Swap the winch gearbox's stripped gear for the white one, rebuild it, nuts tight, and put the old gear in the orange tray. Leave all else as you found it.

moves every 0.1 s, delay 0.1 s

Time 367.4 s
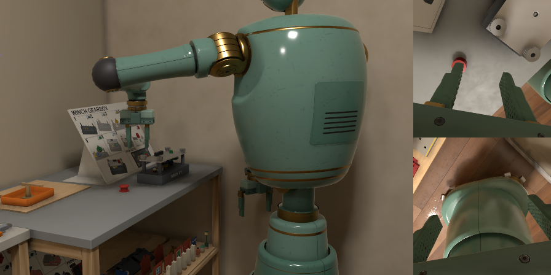C509 R546633643501600500588499548110e613567619 L437566615500600501600500504048e435499541

L481529475500482500500
L489542486500483500500
L496548495500483500500
L500545500500485500500
L501536501500489501500
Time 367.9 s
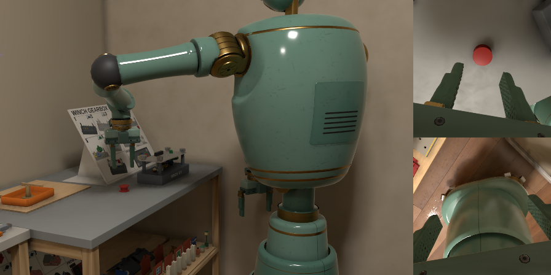C509 R546633643501600500588499548110e613567619 L430583606500600500594500534048e436502538

L501520500500494501500
L501506500
hold
L501499501501500500500
hold
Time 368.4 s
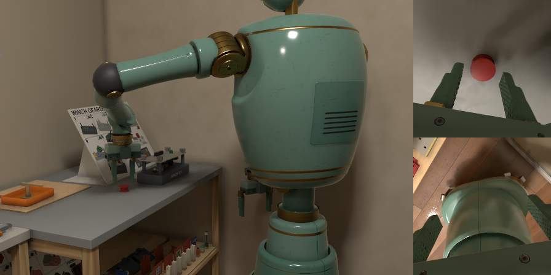C509 R546633643501600500588499548110e613567619 L430593606500600500590500544048e436506541

hold
L501509500
L501517500
L500516500e499504507
L500510500e499502505
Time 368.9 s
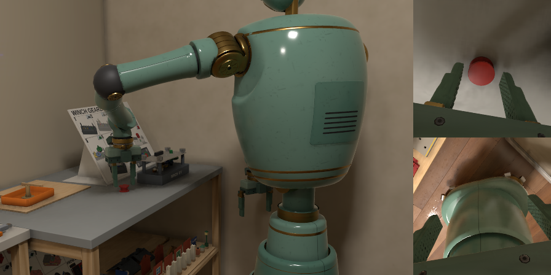C509 R546633643501600500588499548110e613568619 L430597606500600500590500544048e436508542

hold
hold
hold
L500500499500500500460
L500500500500500500460
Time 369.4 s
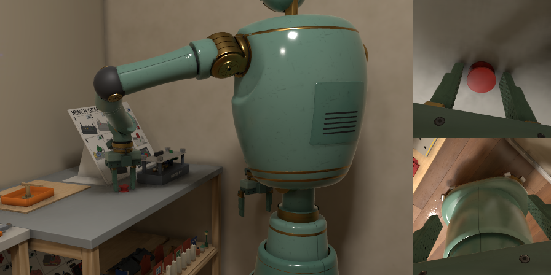C509 R546633643501600500588499548110e613568619 L430599606500600500590500544048e436508543

L500500500500500500460
L500499500500500500490
L500494500500500500490
L500485500500500500490
L500473500500498500500
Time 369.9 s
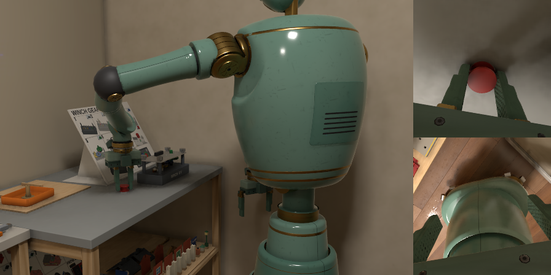C509 R546633643501600500588499548110e613568619 L430598606500600500590500544032e436508542

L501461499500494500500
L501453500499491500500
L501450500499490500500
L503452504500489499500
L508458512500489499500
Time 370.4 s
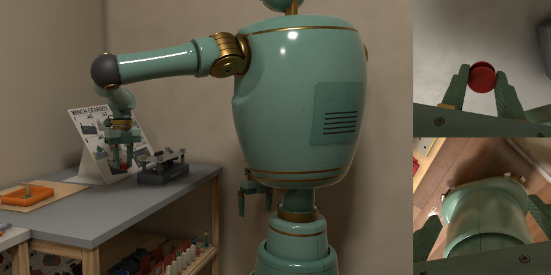C509 R546633643501600500588499548110e613568619 L430575606499600501583500556032e436498536

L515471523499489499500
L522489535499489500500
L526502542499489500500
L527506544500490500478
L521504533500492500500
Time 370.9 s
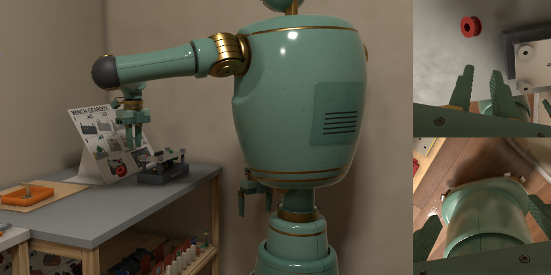C509 R546633643501600501588499548110e613568619 L439565621500600500571500570022e434502548

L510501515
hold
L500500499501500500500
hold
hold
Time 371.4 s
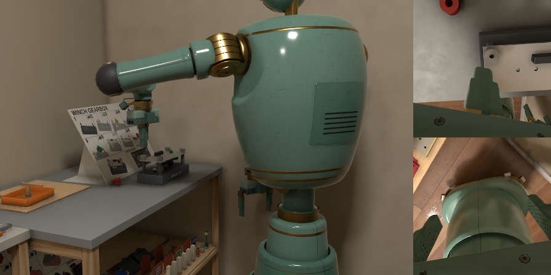C509 R546633643501600501588499548110e613568619 L444567629500600500566500575000e434506557

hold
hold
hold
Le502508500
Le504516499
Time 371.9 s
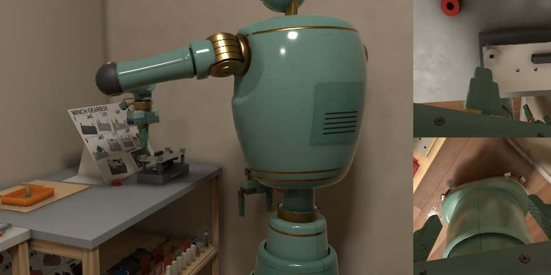C509 R546633643501600500588499548110e613568619 L444567629500600500566500575000e434507557

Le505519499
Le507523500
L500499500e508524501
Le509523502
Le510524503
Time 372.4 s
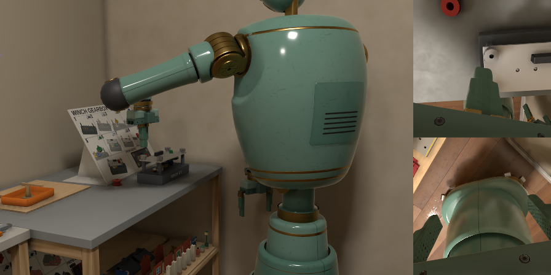C509 R546633643501600500588499548110e613568619 L444567629500600500566499575000e437516557

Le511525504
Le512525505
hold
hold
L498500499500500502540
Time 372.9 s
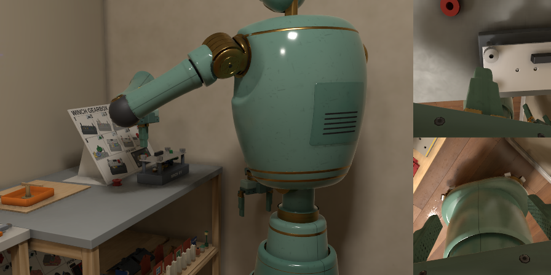C509 R546633643501600500588499548110e613568619 L445567629501600500566499575000e442528558

L489502495505502505540e506508488
L479504491510503509539
L473505489514504513500
L470505489517506516500
L469505489518506518500e523517455
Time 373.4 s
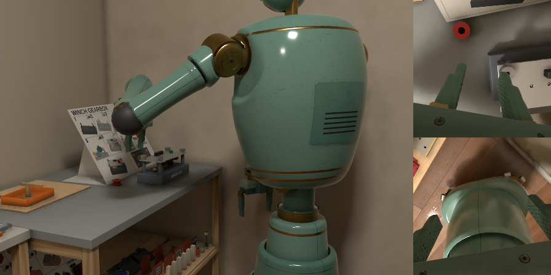C509 R546633643501600500588499548110e613568619 L435569625486598517569498572041e446533548

L470507489518506518500e529518457
L474512492518506517500e535520461
L480518495517506517500
L490525500515504516500
L499529504512503513500
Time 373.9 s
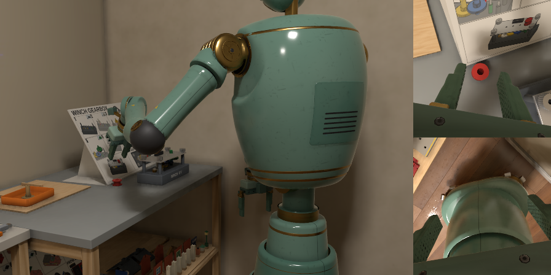C509 R546633643501600500588499548110e613568619 L421576621461579548577499564041e462542527

L505531506508502507500e528519496
L506529505e519515503
L505518503
hold
hold
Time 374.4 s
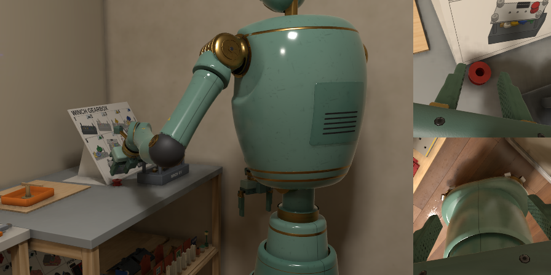C509 R546633643501600500588499548110e613568619 L423589623456571555579501562041e474550525

hold
L499508502
L497516503
L495516504
L495513505500501500500
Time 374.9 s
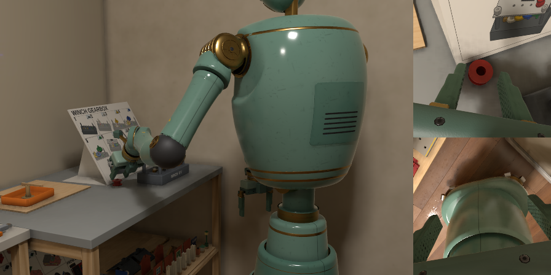C509 R546633643501600500588499548110e613568619 L421594624456571555579501562041e474551527

L496509505
L498505503500500500460
L499501501
hold
hold
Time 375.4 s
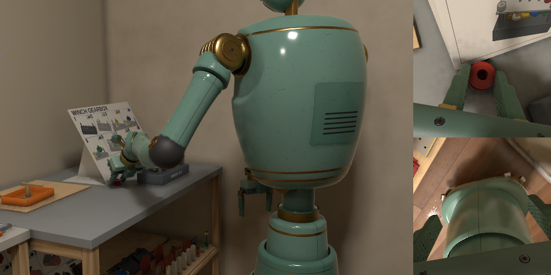C509 R546633643501600500588499548110e613568619 L420597625456571556579500561031e474552529

hold
L502493497e503500497
L504486492
L503480486500499499500
L500478480497497497500
L498483476489488490500
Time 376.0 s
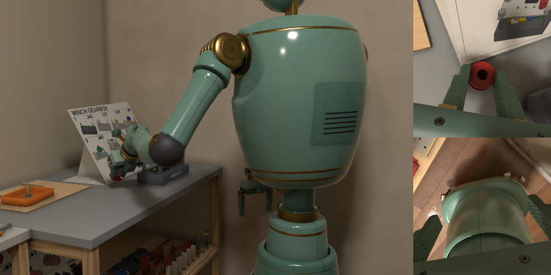C509 R546633643501600500588499548110e613568619 L421591621456571555578500562031e474550525

L496489474481478481500e482499521
L496492473479473475500
L498493472480472473500
L500493471482472471500
L501495472485472469500
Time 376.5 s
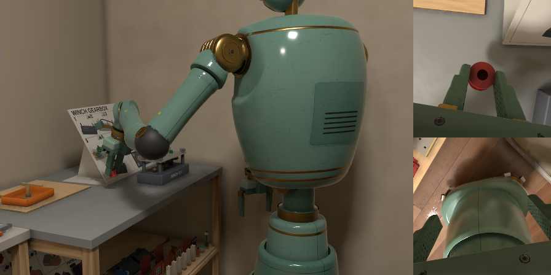C509 R546633643501600501588499548110e613567619 L420585605481598510540499591030e461545535

L502498474489472468500
L503500475493472467500
L504502476497472466500
L504503479500472466500
L504506483504473467500
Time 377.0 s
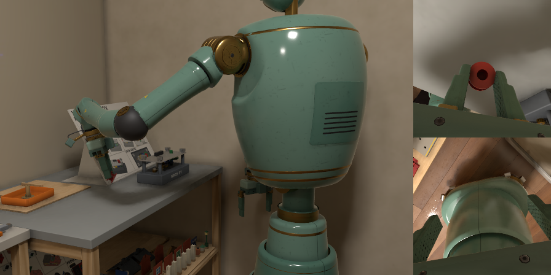C509 R546633643501600500588499548110e613567619 L422586592541591505489499599030e449533536

L502509487506474470500
L501514493506481478500
L501516498504489488500
L501511500502495495500
hold
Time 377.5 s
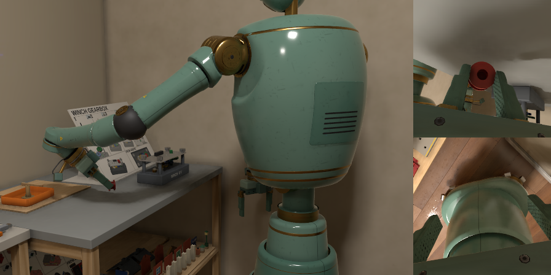C509 R546633643501600500588499548110e613568619 L423592589565571528460500592030e449534539

L500500500
hold
L500501500
L500505500
L501509500
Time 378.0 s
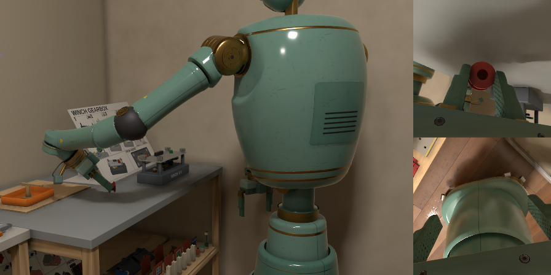C509 R546633643501600500588499548110e613567619 L423593589565571529460500592030e450535540

L501509500
L500507500500500500516
hold
hold
hold
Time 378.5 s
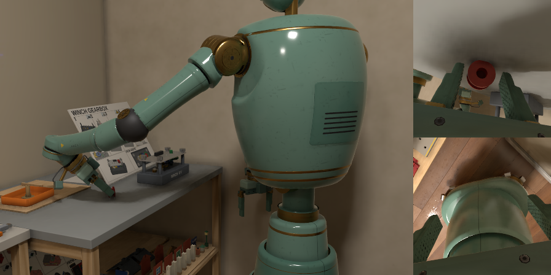C509 R546633643501600500588499548110e613568619 L423596589565570529460500592046e450536543

L500498499
L495491497499500502500
L491484496498500505500
L495485498493500515500e505496475
L501490500489500525500e512500466
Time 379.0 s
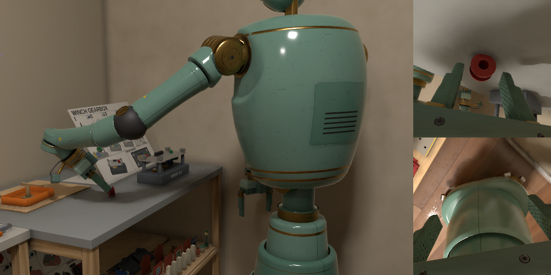C509 R546633643501600500588499548110e613568619 L421592588557579524460500592046e450534537

L505493502487500531500e514500466
L507496503485500534500e513500473
L509498505484501536500e511501482
L510499505485501537500e507502492
L511501505485501538500e504506501
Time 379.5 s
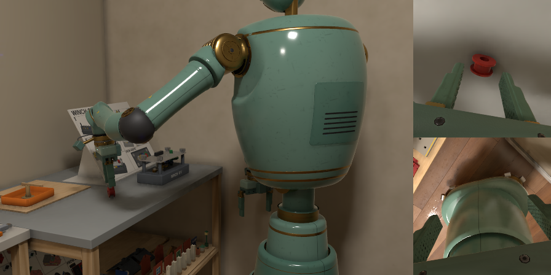C509 R546633643501600500588499548110e613568619 L424590589503600500460501591046e456534525

L510502504484500538500e505514512
L508502504484500537500e511524521
L508501504485500537500e520533525
L507500504489500529500
L504499503495500514500
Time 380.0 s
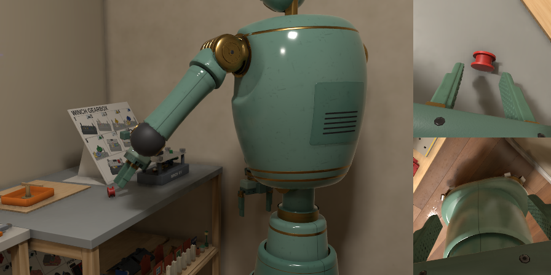C509 R546633643501600501588499548110e613568619 L429591591440576474460500591046e461544532

L501500500498500503500
hold
hold
hold
L495506498
L491513496
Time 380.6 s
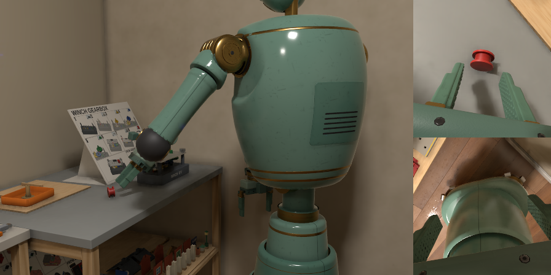C509 R546633643501600500588499548110e613568619 L429591591435571471460500591046e464548535

L489514495
L491512496
L494508497
L496505498500500500460
L498502499500500500460
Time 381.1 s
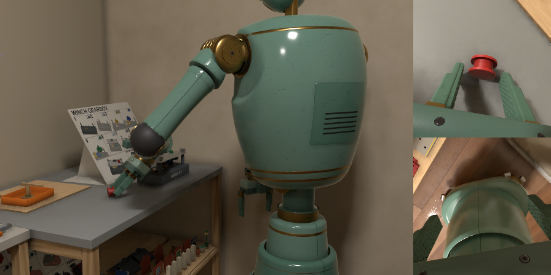C509 R546633643501600500588499548110e613568619 L425597589435570471459500591046e461545534

L500500500500500500465
L500499500
L500498500501500499500
L501495500502500496500
L502492500504500490500
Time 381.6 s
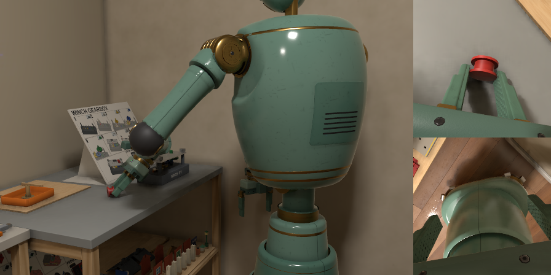C509 R546633643501600500588499548110e613568619 L424598589436571471459500591032e460544534

L504492501509500479500
L505493501513500469500
L505494502515500464500
L504493502516500463500e489472483
L502493502516500463500e496484488
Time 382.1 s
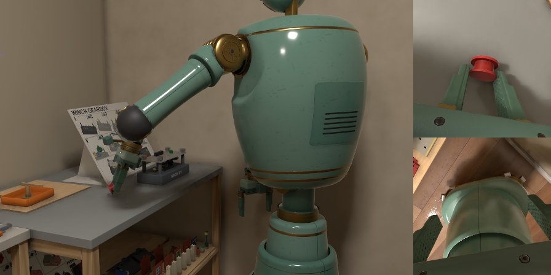C509 R546633643501600500588499548110e613568619 L426594590471595487459501591032e453531526

L499495501516500463500e499495497
L498498500516499464500e499503506
L499500500516499464500
L499501499516500465500
L499501499514500467500
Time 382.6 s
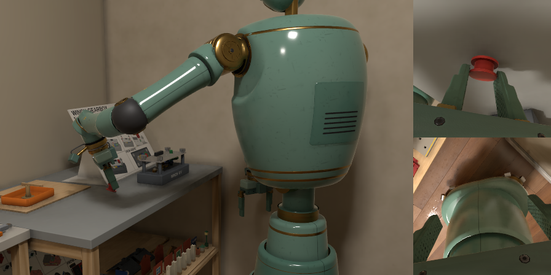C509 R546633643501600501588499548110e613568619 L426593590544588519460500591032e450530530

L500500500509499479500
hold
L501500499500500499500
hold
L500500500
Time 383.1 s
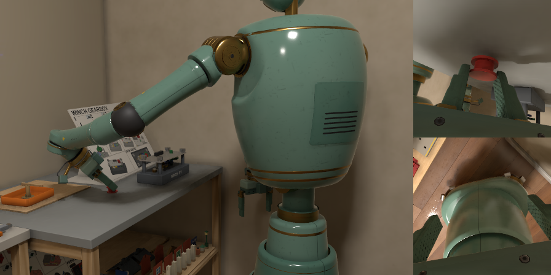C509 R546633643501600501588499548110e613568619 L426593590564571529459500591032e448532537

hold
L500503500
L500508500
L500509500
L500507499500500500516
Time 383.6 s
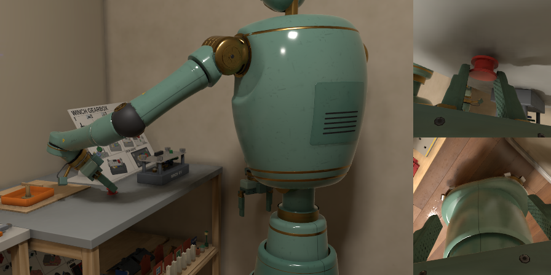C509 R546633643501600500588499548110e613568619 L426595590565571528460500591032e449533539

L501504500
L501501500
hold
L499499499
L497494498500500501500
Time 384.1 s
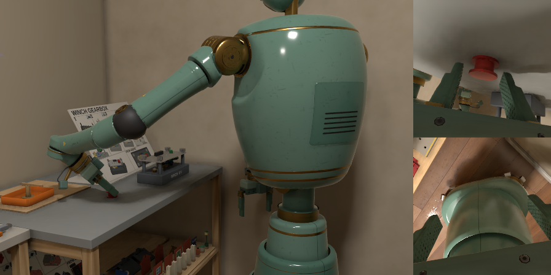C509 R546633643501600500588499548110e613568619 L426597590565571529460500591048e449534539

L495488498499500503500
L494489497494500513500
L496494498489500524500e505489469
L500497500487500530500
L502499501487500531500
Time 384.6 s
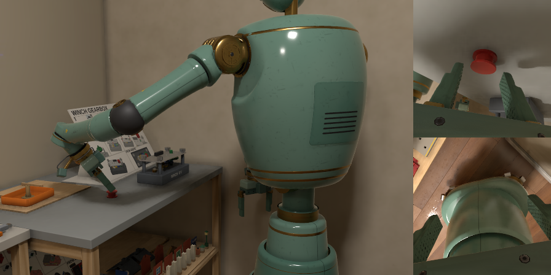C509 R546633643501600500588499548110e613568619 L424593589550584521460501591048e449529531

L503499501487501531500
L503499502488501529500e501494492
L502499502493500519500
hold
L499500499499500501500
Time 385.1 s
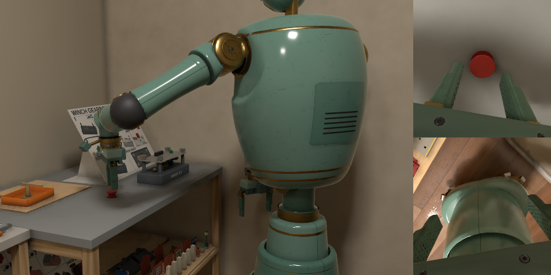C509 R546633643501600500588499548110e613568619 L425593590501600500459500591048e451525523

hold
hold
L499508499
L498517498
L498516499
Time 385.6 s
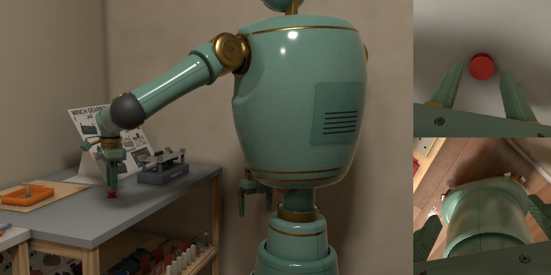C509 R546633643501600500588499548110e613568619 L424594589500600499459500591048e451526523

L499509500
L501504500
hold
hold
L500500500501500500460
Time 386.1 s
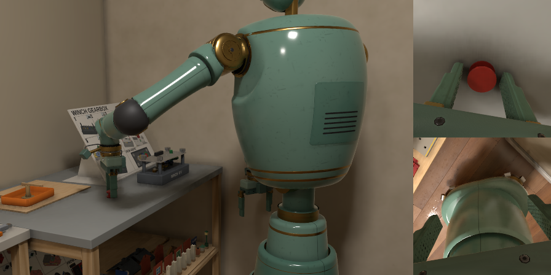C509 R546633643501600500588499548110e613568619 L424599589500600499459500591048e452529524

L500500500501500500460
L500499499500500500460
L500499500500500500490
L500498500500500500490
L501490500500500500490
L501479500500501500500
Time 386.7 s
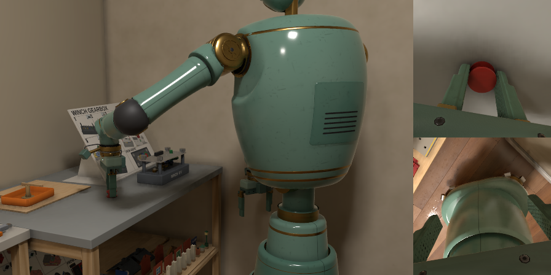C509 R546633643501600500588499548110e613568619 L423599589500600500459500591032e452529524

L501464500500505500500e489476494
L501453500499509500500e487469493
L501447500499511499500e487466495
L502447502499511499500
L507455511500512499500
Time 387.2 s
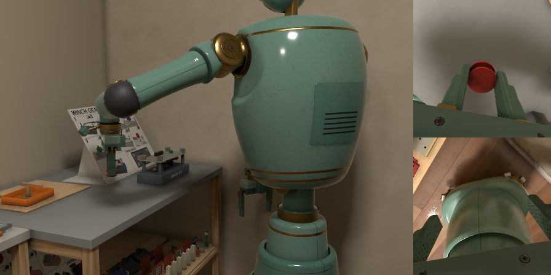C509 R546633643501600500588499548110e613568619 L424579589499600500470500595032e447516521

L513466521500512499500
L514481524500509499500e484470518
L512494521500506500500e490489517
L511501520500505500500e495513517
L512502521500505500500e499529517
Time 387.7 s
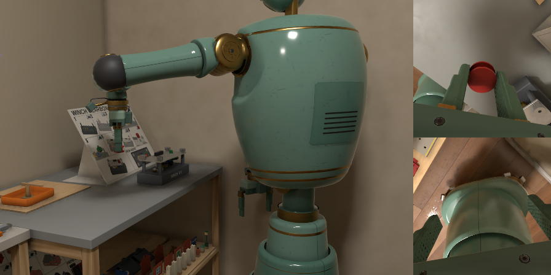C509 R546633643501600500588499548110e613568619 L430564599500600500488500599032e440504529

L516503527500506500500
L522504537501509500500
L526504545501511500500
L527504548500512500500
L527505548500512500500
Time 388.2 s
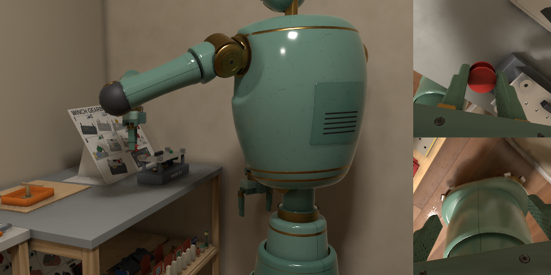C509 R546633643501600501588499548110e613568619 L439566616500600500502500600032e440520544

L527505547501511500500
L528504546501511500500e513519549
L528504546501511500500
L527505547501511500500
L527505547501512500500
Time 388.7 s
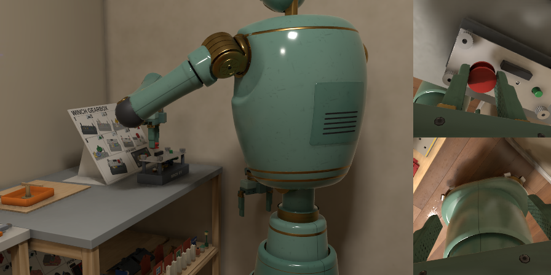C509 R546633643501600501588499548110e613568619 L454568642500600499524501597032e445531572

L525505542501511500500
L521504535501508500500e523507535
L514503524501505500500
L507502510
hold
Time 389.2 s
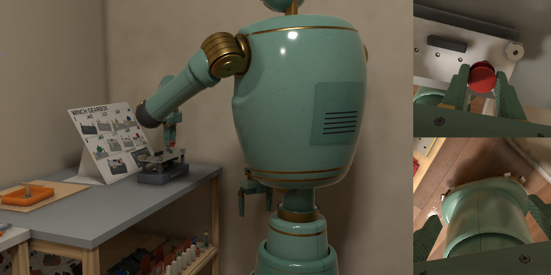C509 R546633643501600500588499548110e613568619 L466571663500600499541501591032e456534593

hold
L499500499500500500500
L500503499
L499508499
L499510499
